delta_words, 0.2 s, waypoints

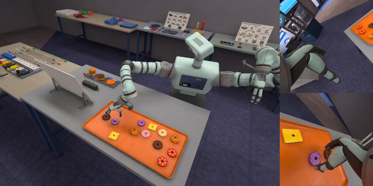R -132 721 694, -1 100 1, -99 -1 -13, 60, tips 13 3 104, 18 76 105, 4 76 105. L 569 452 600, 0 100 0, 28 0 96, 81, tips 13 10 103, 18 -89 104, 3 -90 105. Base. Camera 782, 2 61 80, 100 -4 0

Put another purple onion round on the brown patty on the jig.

R down 4 near 2 cw 1t500500500i500500500m500500500 L left 1 up 1 away 1 tipaway 0 B500500500
